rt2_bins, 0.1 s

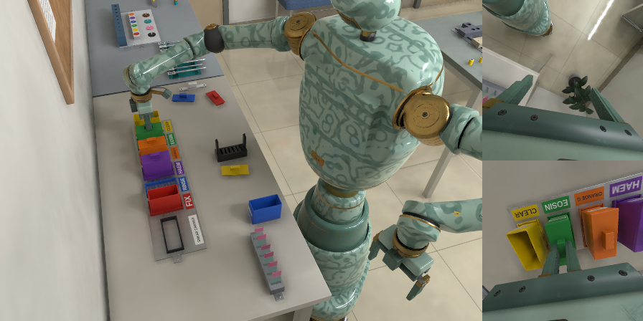R 513 -491 92, 0 0 -100, 26 97 0, 13. L 270 410 178, 1 -1 -100, 0 100 -1, 110. Base. Camera 823 631 1039, -37 -60 -71, -85 53 0

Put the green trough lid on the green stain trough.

0 128 128 128 128 128 128 196 128 128 128 128 128 128 0 128 128 128
